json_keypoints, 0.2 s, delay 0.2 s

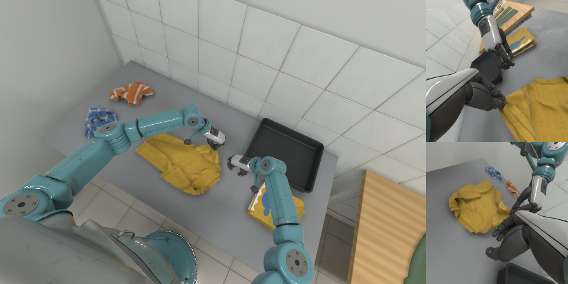R 580 -50 892, 0 0 -100, 8 100 0, 27, tips 15 26 124, 21 68 125, 4 68 125. L 606 87 908, 0 0 -100, -50 87 0, 0, tips 12 -41 125, 22 -48 125, 4 -49 125. Base. Camera 249 -99 1692, 42 23 -88, 60 -80 7
{"right": {"points": [579.9, -49.7, 1012.4, 577.7, -73.1, 892.4, 581.6, -26.0, 892.5], "thumb": [15.2, 25.8, 124.3], "index": [20.8, 68.0, 125.1], "middle": [4.3, 68.1, 125.1]}, "left": {"points": [605.4, 86.9, 1027.9, 600.8, 96.0, 908.0, 610.8, 78.6, 907.9], "thumb": [12.4, -40.7, 125.2], "index": [21.8, -48.2, 125.0], "middle": [3.8, -49.2, 124.8]}, "base": [0.0, 0.0, 0.000]}

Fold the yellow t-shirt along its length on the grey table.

{"right": {"points": [548.0, -37.4, 1010.1, 544.9, -60.9, 890.1, 550.7, -13.8, 890.1], "thumb": [15.2, 25.9, 124.3], "index": [20.9, 67.9, 125.1], "middle": [4.3, 68.0, 125.2]}, "left": {"points": [605.3, 86.9, 1027.9, 600.7, 96.0, 908.0, 610.7, 78.7, 907.9], "thumb": [20.4, -81.5, 102.8], "index": [17.5, -23.0, 111.2], "middle": [5.2, -37.3, 118.0]}, "base": [0.1, 0.0, 0.000]}
